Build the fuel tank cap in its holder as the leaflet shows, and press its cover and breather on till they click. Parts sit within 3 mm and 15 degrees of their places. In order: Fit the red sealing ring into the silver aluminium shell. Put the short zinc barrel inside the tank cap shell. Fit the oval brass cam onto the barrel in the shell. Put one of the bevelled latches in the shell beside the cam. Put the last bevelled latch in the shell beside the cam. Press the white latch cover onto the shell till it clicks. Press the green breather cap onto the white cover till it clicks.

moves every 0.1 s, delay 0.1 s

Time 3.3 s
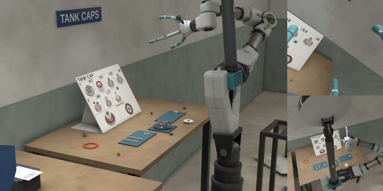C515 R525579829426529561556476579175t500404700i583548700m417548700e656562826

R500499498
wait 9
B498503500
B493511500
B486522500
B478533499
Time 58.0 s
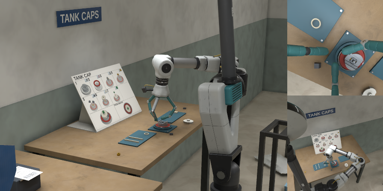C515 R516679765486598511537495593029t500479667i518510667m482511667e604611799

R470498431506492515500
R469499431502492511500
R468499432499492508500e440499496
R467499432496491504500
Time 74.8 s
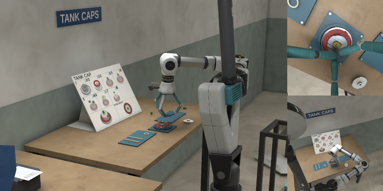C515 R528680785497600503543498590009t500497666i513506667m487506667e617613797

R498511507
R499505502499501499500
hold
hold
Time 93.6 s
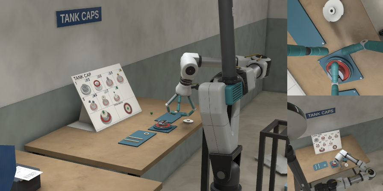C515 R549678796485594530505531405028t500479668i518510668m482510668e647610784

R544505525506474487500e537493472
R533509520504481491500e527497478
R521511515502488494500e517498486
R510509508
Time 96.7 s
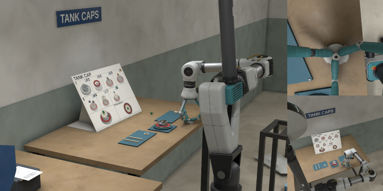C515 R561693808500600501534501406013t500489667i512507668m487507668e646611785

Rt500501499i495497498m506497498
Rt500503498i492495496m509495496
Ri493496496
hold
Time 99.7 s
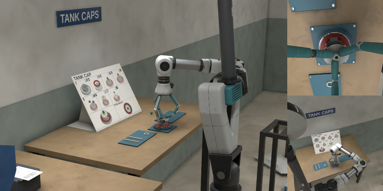C515 R526681784500600501548500412011t500491666i511506668m488507668e613616797

R499501500497500499500
R499503501496501498500
R499504501495501497500
R499505500
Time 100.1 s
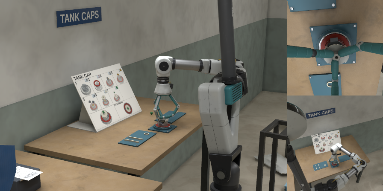C515 R526683784502600497547496412011t500491667i511507668m488507668e612617797

R499505499
R500506499
R500506499
R500505499
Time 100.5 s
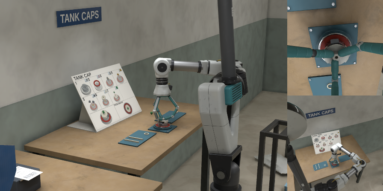C515 R526685784503600495547494412011t500491667i511507668m488507668e612618798

hold
R500498499
hold
hold
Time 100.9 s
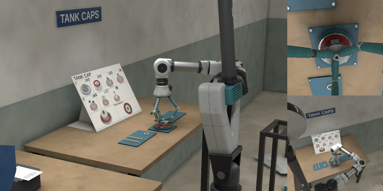C515 R526685784503600495547494412011t500491667i511507668m488507668e612618798

hold
R501499498t500501500i492498496m509497495
hold
R501500499
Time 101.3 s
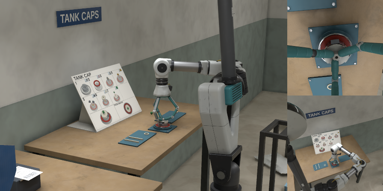C515 R526685784503600495547494412011t500491667i511507668m488507668e612618798

R501502499
R500505499
R500507499
R500509499
R500511499
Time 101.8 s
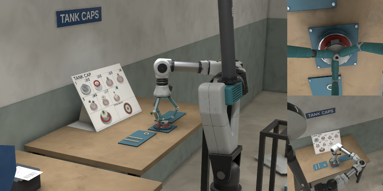C515 R526685784502600495547495412011t500491666i511508667m488507667e612618798

R501512499
Rt500502499i494495497m507495497
hold
hold
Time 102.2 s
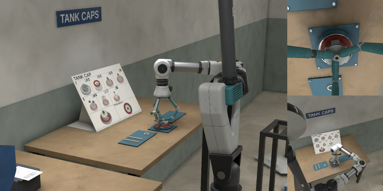C515 R526686784502600495547495412011t500491664i511507666m488507666e612618798

hold
R501506499
R501502499
R501498499
R501496499
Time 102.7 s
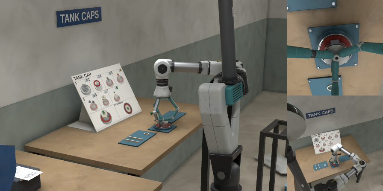C515 R526686784502600495547495412011t500491664i511507666m488507666e612618798

R501495499
hold
hold
hold
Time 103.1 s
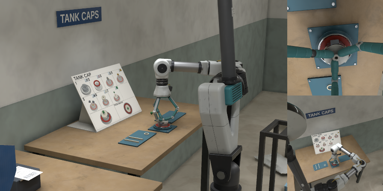C515 R526685784503600495547494412011t500491666i511506667m487506668e612618798

hold
Ri495498498m506497497
Rt500501499i498499499m502499499
Rt500499500i501500500m499500500
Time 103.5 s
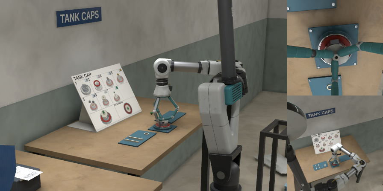C515 R526685784503600495547494412011t500491666i511506668m487506668e612618798

Rt500498500i501501500m499501500
Rt500498500i502501499m499501499
Rt500497500i502502499m498501499
Rt500493501i505503500m496503500
Rt500493501
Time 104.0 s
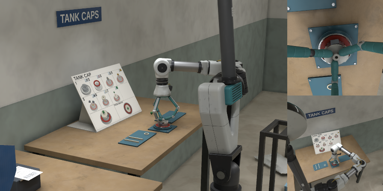C515 R526685784503600495547494412020t500486666i515508667m484508668e612618798

Rt500495501m499501500
hold
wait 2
R500492499i499500500m501500500
R500486500
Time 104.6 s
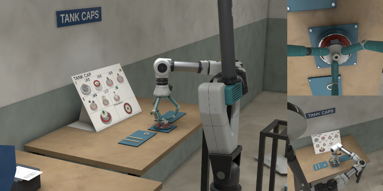C515 R526684784503600495547494412026t500481667i517510667m483510668e612618798

R499482505502500502500
R498484512504501503500
R498487519509502506500
R498491524513503509500
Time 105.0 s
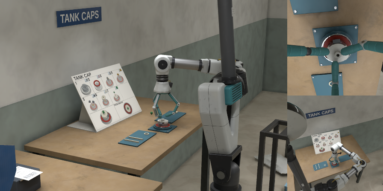C515 R525680788500600499546499411025t500481667i516510667m484510668e613617797

R497494527516504512500
R497496530518505514500
R496497534519506514500
R495498540518507513500
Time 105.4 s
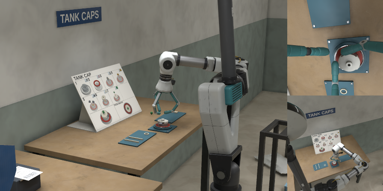C515 R523679799487598517541521411025t500481667i516510667m484510668e620615796

R493498549514508510500
R490498558509509507500
R488500565505510505500
R487502567503511504500
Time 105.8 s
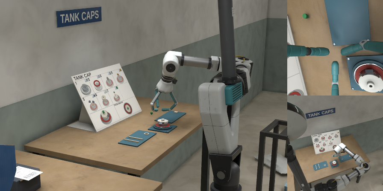C515 R520678817480593530530535411025t500481667i516510667m484510668e623615795

R489505563502510503500
R490508556502508503500
R492511542501505502500
R493512527
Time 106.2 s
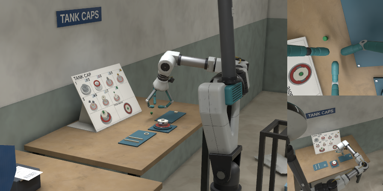C515 R516681836481592533520536409025t500481667i516510667m484510668e618617796

R496509513
hold
hold
R500499499
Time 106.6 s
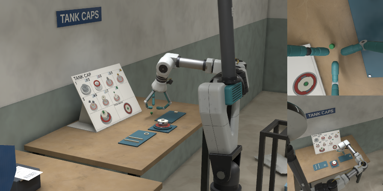C515 R515683840480592533519537409025t500481667i516510667m484510668e617618797

hold
hold
R499500501498500499500e496498501
R498502503496500497500
R497505506491500495500
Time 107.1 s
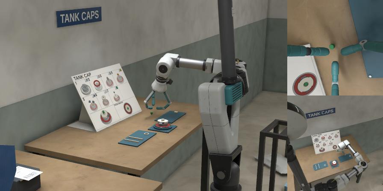C515 R515684840481593532519535408025t500481667i516510667m484510668e615617797

R496507506488500493500
R496508508484500491500
R495508508483500490500
R494508508483500490500
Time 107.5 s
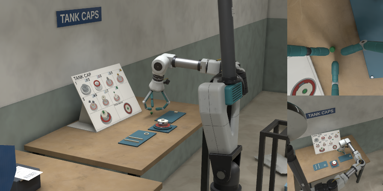C515 R514687842490598517522519404025t500481667i516510667m484510668e605618798

R495508506484500491500
R497509504488500493500
R498510502492500495500
R500511500496500497500
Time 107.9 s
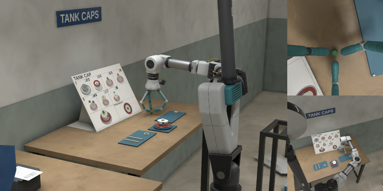C515 R513691843498600502523502403025t500481667i516510667m484510668e593620799

R500511499
hold
hold
R500500499
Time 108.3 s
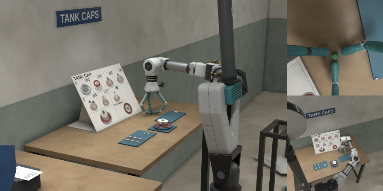C515 R513694843500600500523500403025t500481667i516510667m484510668e592621799

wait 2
Rt500502500i498499500m502498500
Rt500504500i496498500m504497500
Rt500504500i496498500m504497500
Rt500504500i496498500m505498500
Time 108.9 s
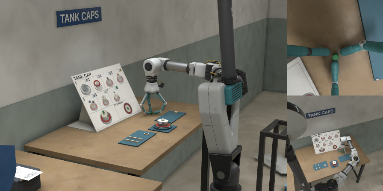C515 R513694843500600500523500403019t500484667i514508667m486507668e592621799

Rt500504500i496497500m505498500
Rt500504500i496497500m505498500
Rt500504500i496497500m504497500
Rt500501499i498499498m502499498
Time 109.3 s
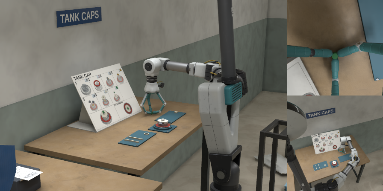C515 R513694843500600500523500403010t500488667i510506668m491505668e592621799

R501499498t500501498m503498497
Ri498499498
Rm502499499
hold
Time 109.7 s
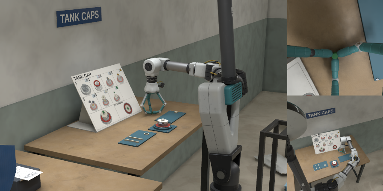C515 R513694843500600500523500403010t500488666i510506667m491505667e592621799

hold
R500489498
R501479497502500501500
R503468489506500504500
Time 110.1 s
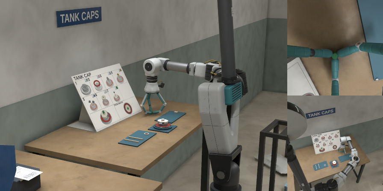C515 R513693843500600500523500403010t500488666i510506667m491505667e592620799

R506463479512500507500
R509465466517500510500
R512470456519500512500
R513478445519500512500
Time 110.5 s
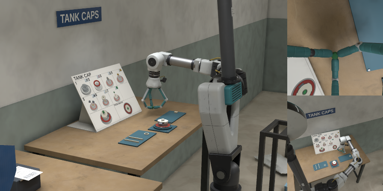C515 R514683838492599513522515404010t500488666i510506667m491505667e607617798

R515484438516500512500
R515490431
R515493428503499505500
R514496430494499498500
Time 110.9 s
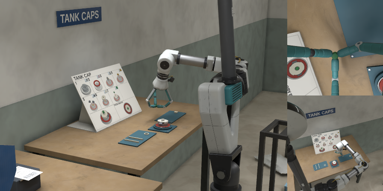C515 R518677820481593530519533408010t500488666i510506667m491505667e622615795

R512497435487499493500
R510498442482500489500
R509498447480500487500
R508500452481500487500e478501505
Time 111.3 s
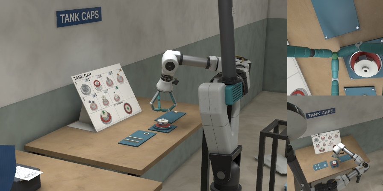C515 R523677800487597518521521404010t500488666i510506667m491505667e619616796

R508501457484500488500
R506504467489500492500
R504506477
R503506487497500498500
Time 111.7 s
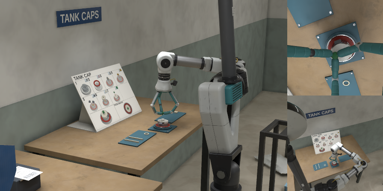C515 R526678786498600502522502403010t500488666i510506667m491505667e614616797

hold
hold
hold
hold
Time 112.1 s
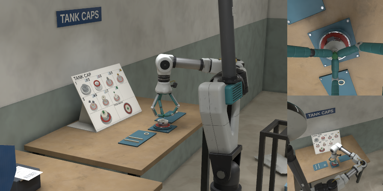C515 R526680784500600500522500403010t500488666i510506667m491505667e614616797

R500499499501500499500
R500499499503500499500
R499500499506500498500
R499501498509500496500t500501500m502498498
R499502497509500496500
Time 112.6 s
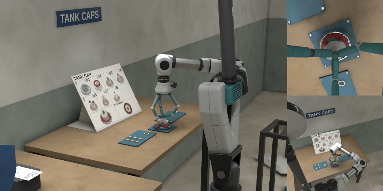C515 R526680784501600504522503403010t500488666i510506667m491505667e611616798

R499502498508500496500
R500503498506500498500
R501504498
R501505499
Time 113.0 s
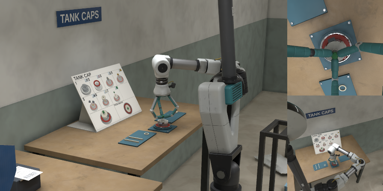C515 R526681785505599512523511403010t500487667i510506667m491505667e608617798

R501505499
R500504499
hold
hold
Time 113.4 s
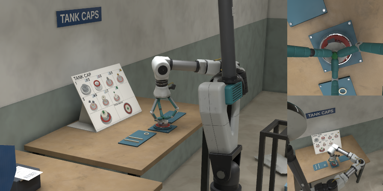C515 R526683785505599513523512403010t500487667i510506667m491505667e608617798

hold
Rt500501500i499499500m501500500
Rt500499500i500500501m500500501
Ri501501500m499500500
Rt500498500i502501500m498501500
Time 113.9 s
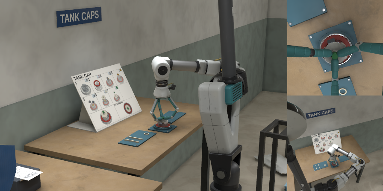C515 R526683784505599513523512403011t500487667i510506667m491505667e608617798

Rt500498500i502501500m497501500
Rt500498500i502501500m497502501
Ri502501500m497502500
Rm498502500
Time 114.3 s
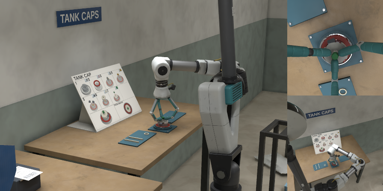C515 R526683785505599513523511403016t500484667i513507667m488506667e608617798

R501498499499500500500m498501500
R501495499497500501500
R501493499494500502500
R501490499492500503500
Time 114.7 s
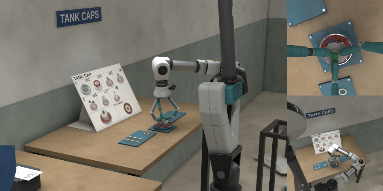C515 R526683785504599511523510403019t500484667i514508667m486508667e609617798

R500489499491500504500m500501501
R500490499492500503500
R500492499494500503500
hold
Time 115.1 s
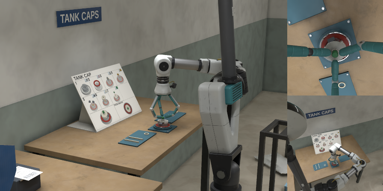C515 R526680784501600502523502403019t500484667i514508667m486508668e612617797

hold
hold
hold
Rt500504501i496498501m505497500
hold
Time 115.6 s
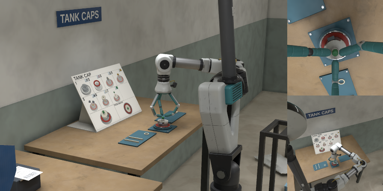C515 R526680784500600500523500403019t500484667i514508667m486508668e613617797

Rt500505500i496498500
Rt500503498i497498498m503498498
Rt500510494i488493493m511493493
Rt500502499i497499499m503498499
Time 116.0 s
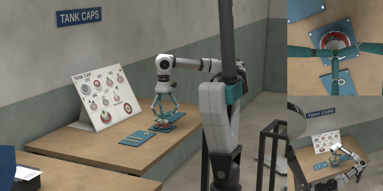C515 R526680784500600500523500403006t500490666i508504666m492505666e613617797

Rt500508496i491495495m509495495
Rt500498503i502502503m499501503
R500501498i502502502m498501502
R501504498
R501507498
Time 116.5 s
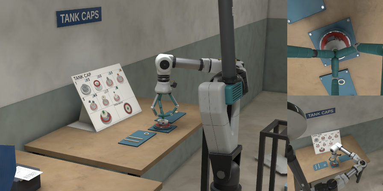C515 R526680784500600500523500403003t500492668i507504667m493504667e613617797

R501509499
R500509499
R500512499
R500513499i500500502
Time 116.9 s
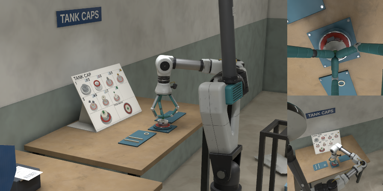C515 R526681784499600500523500403003t500492666i507504665m493504666e613617797

Rt500502499i498499500m502499500
Rt500506497i493496498m507496498
Rt500511494i488493494m512493494
Rt500515491i483490491m517490491
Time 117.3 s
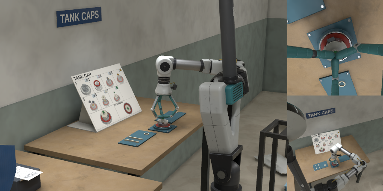C515 R526682784499600500523501403000t500493664i506504663m495502663e614617797

hold
Rt500513493i486491493m515492493
R501507497t500512494i487492494m514493494
R501500497t500503497i496497498m505498498
R502490497501500499500t500487502i511506503m490507503
R503476496504500502500t500478504i521512505m480513505
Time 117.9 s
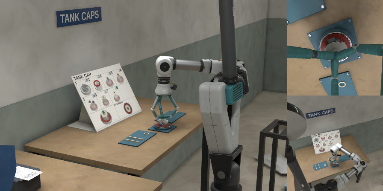C515 R526682784499600500523500403000t500493663i504502662m495501662e613617797

R504461493508500506500t500479504i520512505m478514505
R509453488512500510500m487508502
R513453483515500512500m496502501
R516459479516500513500
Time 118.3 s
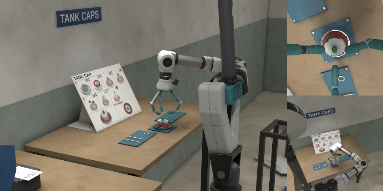C515 R527672783493599508522510403047t500470667i525515667m474515667e618614796

R517465478514500512500
R516473480510500509500
R512480485506500505500
R508487491
